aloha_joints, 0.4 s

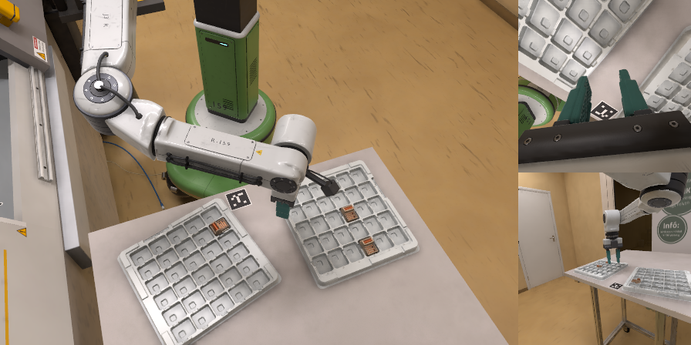R joints -21 73 -94 79 -106 83 5, 557 473 84, 0 0 -100, 100 10 -1, 40. Torso joints 568. Camera 1007 599 856, -53 -23 -82, -40 91 1
[-0.358, 1.273, -1.638, 1.377, -1.847, 1.453, 0.093, 0.42, 0.568]

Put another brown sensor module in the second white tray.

[-0.601, 1.258, -1.555, 1.149, -1.865, 1.462, 0.599, 0.42, 0.568]
